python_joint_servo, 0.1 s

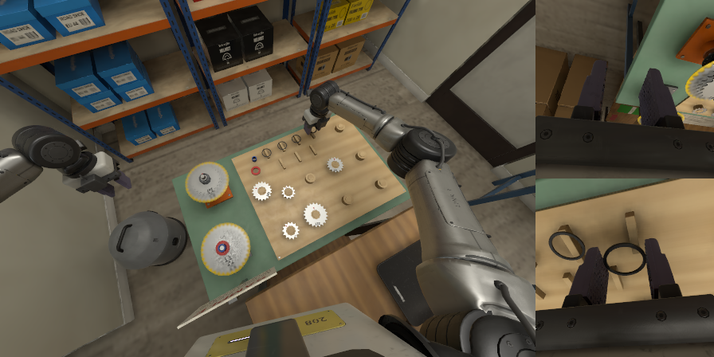R joints 68 33 -81 60 75 -78 14, 645 -289 56, 0 0 -100, 24 -97 0, 41. L joints 94 67 -103 105 98 -86 -122, 459 379 202, -16 -6 -98, 34 -94 0, 37. Torso joints 392. Base. Camera 215 -11 687, 35 -7 -93, -19 -98 0
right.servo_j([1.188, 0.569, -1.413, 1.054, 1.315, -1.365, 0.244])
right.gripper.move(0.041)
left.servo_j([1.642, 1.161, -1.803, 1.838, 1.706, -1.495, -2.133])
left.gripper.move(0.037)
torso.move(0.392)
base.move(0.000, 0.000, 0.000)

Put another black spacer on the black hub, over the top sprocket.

right.servo_j([1.213, 0.574, -1.441, 1.186, 1.316, -1.396, 0.373])
right.gripper.move(0.031)
left.servo_j([1.641, 1.161, -1.803, 1.837, 1.705, -1.494, -2.134])
